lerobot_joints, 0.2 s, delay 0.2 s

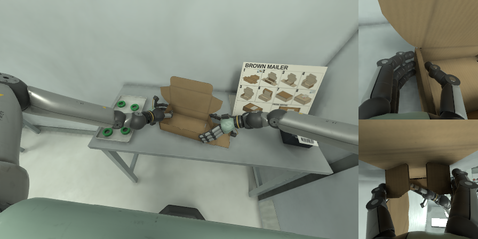R joints 76 52 -106 96 -17 23 -32, 559 -79 43, 14 83 -54, -99 17 0, 126, tips 0 -78 143, 23 77 145, 0 79 145, -23 79 144. L joints 92 45 -136 108 16 -32 -171, 642 136 45, 77 -40 -50, -43 -90 6, 18, tips 0 23 146, 23 -17 147, 0 -13 148, -23 -11 148. Torso joints 698. Base. Camera 130 9 618, 62 7 -78, 12 -99 0
{"right_j1.pos": 76.1, "right_j2.pos": 51.6, "right_j3.pos": -105.7, "right_j4.pos": 96.3, "right_j5.pos": -17.1, "right_j6.pos": 23.2, "right_j7.pos": -31.9, "right_grip.pos": 100, "right_thumb_x.pos": 0.0, "right_thumb_y.pos": -77.7, "right_thumb_z.pos": 142.9, "right_index_x.pos": 23.0, "right_index_y.pos": 76.8, "right_index_z.pos": 145.4, "right_middle_x.pos": 0.0, "right_middle_y.pos": 79.3, "right_middle_z.pos": 144.5, "right_ring_x.pos": -23.0, "right_ring_y.pos": 79.5, "right_ring_z.pos": 144.4, "left_j1.pos": 91.6, "left_j2.pos": 45.2, "left_j3.pos": -136.4, "left_j4.pos": 108.4, "left_j5.pos": 15.8, "left_j6.pos": -32.2, "left_j7.pos": -171.3, "left_grip.pos": 14, "left_thumb_x.pos": 0.0, "left_thumb_y.pos": 22.9, "left_thumb_z.pos": 145.7, "left_index_x.pos": 23.0, "left_index_y.pos": -16.9, "left_index_z.pos": 146.8, "left_middle_x.pos": 0.0, "left_middle_y.pos": -12.6, "left_middle_z.pos": 147.9, "left_ring_x.pos": -23.0, "left_ring_y.pos": -10.6, "left_ring_z.pos": 147.6, "t1.pos": 697.8, "forward.pos": 0.0, "left.pos": 0.0, "turn_left.pos": 0.0}

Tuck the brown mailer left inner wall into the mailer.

{"right_j1.pos": 76.0, "right_j2.pos": 51.5, "right_j3.pos": -105.7, "right_j4.pos": 96.4, "right_j5.pos": -17.0, "right_j6.pos": 22.9, "right_j7.pos": -31.9, "right_grip.pos": 100, "right_thumb_x.pos": 0.0, "right_thumb_y.pos": -75.2, "right_thumb_z.pos": 143.9, "right_index_x.pos": 23.0, "right_index_y.pos": 76.7, "right_index_z.pos": 145.6, "right_middle_x.pos": 0.0, "right_middle_y.pos": 79.6, "right_middle_z.pos": 143.8, "right_ring_x.pos": -23.0, "right_ring_y.pos": 78.6, "right_ring_z.pos": 144.4, "left_j1.pos": 89.7, "left_j2.pos": 46.1, "left_j3.pos": -136.6, "left_j4.pos": 107.5, "left_j5.pos": 21.3, "left_j6.pos": -29.7, "left_j7.pos": -173.2, "left_grip.pos": 2, "left_thumb_x.pos": 0.0, "left_thumb_y.pos": 22.1, "left_thumb_z.pos": 145.5, "left_index_x.pos": 23.0, "left_index_y.pos": -9.4, "left_index_z.pos": 146.7, "left_middle_x.pos": 0.0, "left_middle_y.pos": -8.8, "left_middle_z.pos": 146.8, "left_ring_x.pos": -23.0, "left_ring_y.pos": -10.0, "left_ring_z.pos": 146.7, "t1.pos": 697.7, "forward.pos": 0.0, "left.pos": 0.0, "turn_left.pos": 0.0}
